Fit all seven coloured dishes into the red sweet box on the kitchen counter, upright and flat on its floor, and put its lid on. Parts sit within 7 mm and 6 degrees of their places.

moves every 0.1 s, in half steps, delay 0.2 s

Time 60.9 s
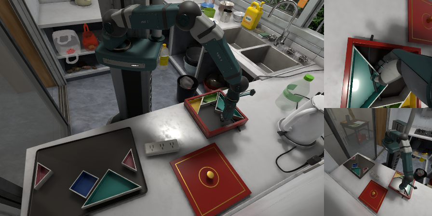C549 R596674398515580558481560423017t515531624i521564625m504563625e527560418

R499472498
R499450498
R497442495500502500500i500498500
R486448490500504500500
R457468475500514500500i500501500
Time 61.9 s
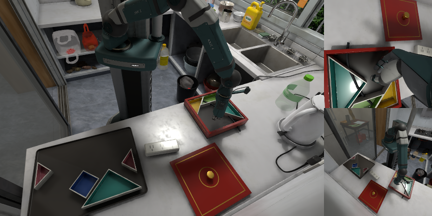C549 R579662388527580554466560428017t515531624i521562625m504563625e517542414

R386498444500540500500
R386500444500542500500
R386500444502544500500
R386500444502544500500
R386500444500546500500
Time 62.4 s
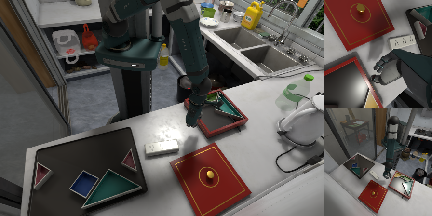C549 R545662371547580538439560449017t515531624i521562625m504563625e499530404

R388500444500546500500
R388500444502546500500
R388500444502548500500
R388500444500548500500
R390500445500548500500
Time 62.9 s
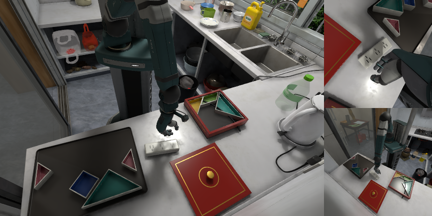C549 R518662357558580518424560476017t515531624i521562625m504563625e487526397

R391500443500548500500
R389500443500548500500
R389500443500548500500
R394502446500546500500
R411502452500538500500
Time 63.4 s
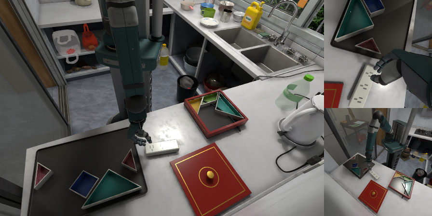C549 R488661341559580491421560512017t515531624i521562625m504563625e470526389

R431502464500528500500
R455502476500518500500
R475500485500512500500
R490500491
R497500497
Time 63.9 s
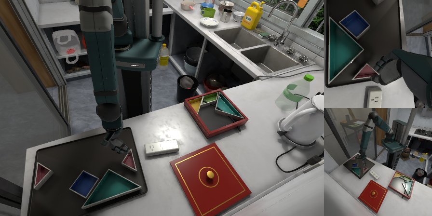C549 R468662330554580475428560534017t515531624i521562625m504563625e458528385

hold
hold
hold
R502508500
R502518500
R500530498
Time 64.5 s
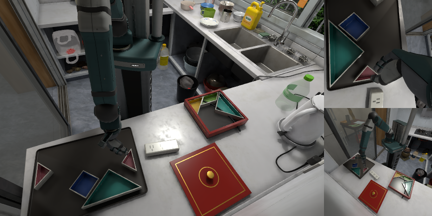C549 R468662330554580474428560534017t515531624i521562625m504563625e457528385

R499536498
R498538500498500500500
R500536500
R500532500
R500526500
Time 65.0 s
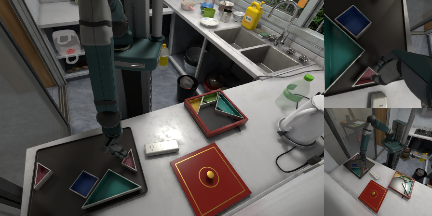C549 R468671330554580474428560534017t515531624i521562625m504563625e458534380

R500518500
R500510500
hold
R500502500
hold
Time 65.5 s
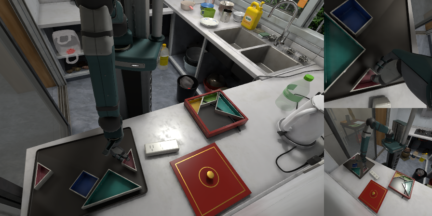C549 R468676330554580474428560534016t515531624i521562625m504562625e458538377

hold
Rt500505500i500496500m500496500
hold
Ri500496500m500496500
R500500500t500505500i500496500m500496500
Rt500499500i500496500m500501500
Rt500499500i500495500m500501500
Rt500504498i500499499m500499499
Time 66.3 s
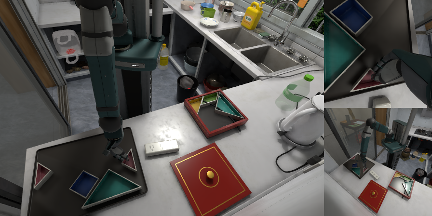C549 R468676330554580474428560534007t515536625i521558625m504558625e458538377

hold
Rt501506499
Rt501503500
Ri499499500
Rt500501500
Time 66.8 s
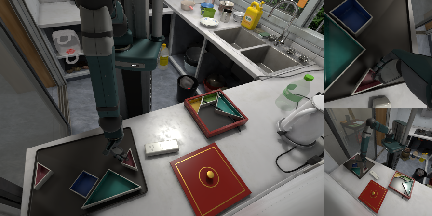C549 R468676330554580474428560534005t515537624i521557625m504558625e458538377

hold
R500496500
R500488500
R500472500
R500454502
R501440502
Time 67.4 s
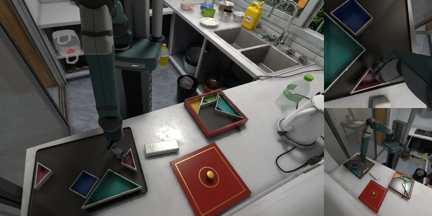C549 R468675329554580474428560534005t515537624i521557625m504558625e458537378

R501438502
R519448513500492500500
R551464534502478500500m500499500
R578480549502466500500
R594494559500460500500
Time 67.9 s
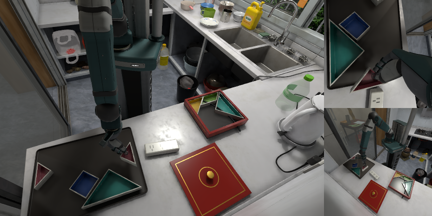C549 R470661331555580475427561532005t515537624i521557625m504557625e458527386

R599500565500456500500
R600500567500454500500
R602500568500454500500t499502499m500499500
R603500566500452500500
R603500566500450500500
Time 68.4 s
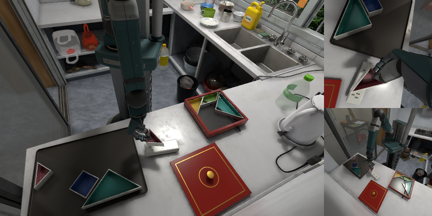C549 R497659349560580499420560500004t515537624i521557625m504557625e475522395

R603500566500452500500
R605500566500452500500
R605500566500450500500
R605500566500452500500
R605500566500454500500
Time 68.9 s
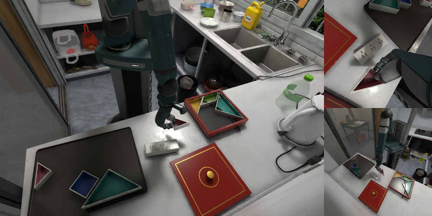C549 R523659367555580523426560469004t514538624i521557625m504557625e487523402

R606500569500454500500
R606500569500454500500
R607502567500454500500
R607502567500456500500
R598502562500462498500
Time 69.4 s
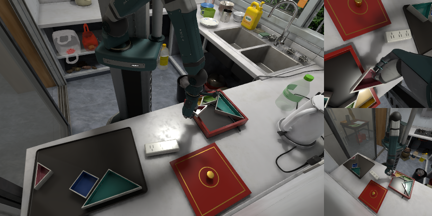C549 R553659388538580547449560438004t514538624i521557625m504557625e505528413

R580502551499470498500
R559500536499478498500
R538500522500486500500
R520500511500494500500
hold
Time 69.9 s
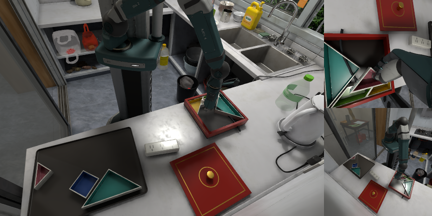C549 R573659401524580555468560427004t514538624i521557625m504557625e514534420

hold
hold
R500500500t501501500
hold
hold
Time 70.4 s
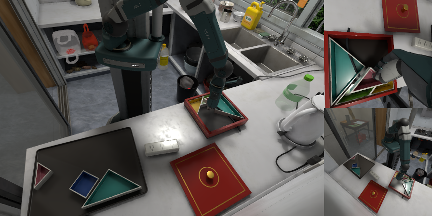C549 R576660403522580556470560426004t514538624i521557625m504557625e515535421

hold
R500502500500496500500
R500506500500494500500
R500514500
R498520500500496500500
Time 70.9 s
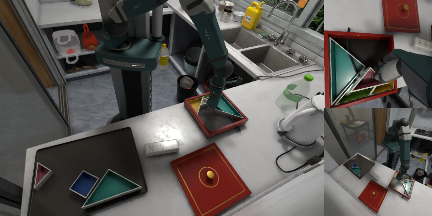C549 R576660403521580556471560426004t515537624i521557625m504557625e515535421

R498526500
R500528500
R500528500
R500528500
R498526500
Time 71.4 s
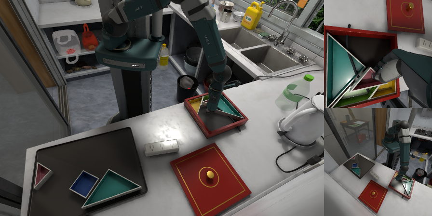C549 R576667403520580557473560425004t515537624i521557625m504557625e518540419

R500522500
R500518500
R500514500
R500510500
R500506502
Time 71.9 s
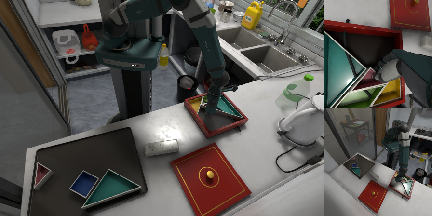C549 R576672403520580557473560425004t515537624i521557625m504557625e520543418

R501504504
R502504507
R504502507
R504502507
hold
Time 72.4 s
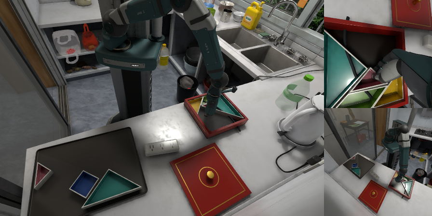C549 R576674404520580557473560425004t515537624i521557625m504557625e521545419

hold
hold
Rt500501500
R500500502
Rt500499500i500501500m500501500
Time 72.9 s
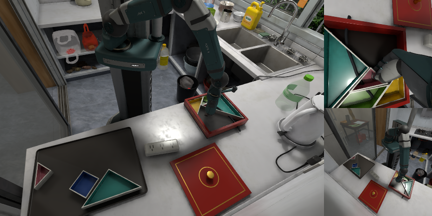C549 R577675404520580557473560425004t515537624i521557625m504556625e521545419

Rt500497500i500504500m500504500
Rt500495500i500505500m500505500
hold
Rm500503500
hold
